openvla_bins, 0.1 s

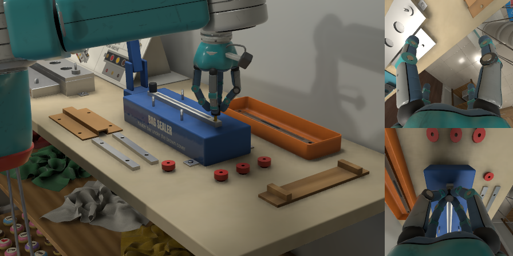R 46 -44 1228, 1 94 35, -98 -5 18, 13, tips 0 -12 124, 14 0 123, 0 14 124, -13 0 124. L -416 -235 1508, 2 94 35, 63 26 -73, 126, tips 0 73 123, 73 0 123, 0 -73 123, -73 0 123. Camera 495, -2 -94 -35

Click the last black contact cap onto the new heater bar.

128 130 129 128 128 128 0 128 128 128 128 128 128 128 128 128 128 128 128 128 128 128 128 128 128 255 128 128 128 128 128 128 128 128 128 128 128 128
